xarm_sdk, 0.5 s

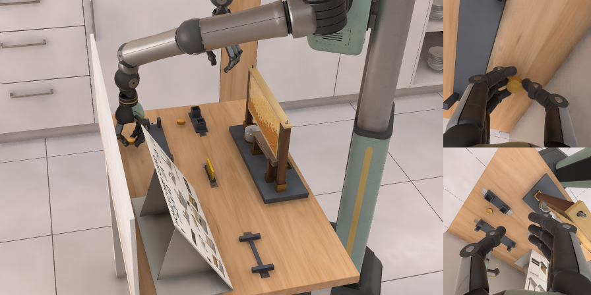R 396 18 265, -3 0 -100, -97 23 3, 39, tips 0 -29 145, 23 28 147, 0 28 147, -23 28 146. L 642 223 42, 0 0 -100, 66 76 0, 22, tips 0 17 143, 23 -10 144, 0 -23 147, -23 -16 146. Base. Camera -41 1810 1266, 19 -79 -59, -97 -25 3
right.set_servo_cartesian([395.6, 17.7, 265.0, 178.2, -0.6, -103.2])
right.set_gripper_position(265)
right.move_thumb(0.0, -29.3, 145.0)
right.move_index(23.0, 27.8, 146.7)
right.move_middle(0.0, 27.7, 146.6)
right.move_ring(-23.0, 27.8, 146.4)
left.set_servo_cartesian([641.7, 223.5, 42.1, 180.0, 0.0, 139.1])
left.set_gripper_position(148)
left.move_thumb(0.0, 17.1, 143.4)
left.move_index(23.0, -9.6, 143.6)
left.move_middle(0.0, -22.7, 146.8)
left.move_ring(-23.0, -15.9, 145.7)
base.move(0.0, 0.0, 0.0)

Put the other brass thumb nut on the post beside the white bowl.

right.set_servo_cartesian([462.9, 19.5, 165.5, 179.3, -0.6, -130.1])
right.set_gripper_position(266)
right.move_thumb(0.0, -28.6, 144.9)
right.move_index(23.0, 27.9, 146.7)
right.move_middle(0.0, 27.0, 146.5)
right.move_ring(-23.0, 28.0, 146.4)
left.set_servo_cartesian([642.0, 223.3, 41.9, 180.1, -0.1, 139.1])
left.set_gripper_position(50)
left.move_thumb(0.0, 3.7, 138.3)
left.move_index(23.0, -9.9, 143.7)
left.move_middle(0.0, -5.8, 141.7)
left.move_ring(-23.0, -8.2, 143.4)
base.move(0.0, -0.1, 0.0)
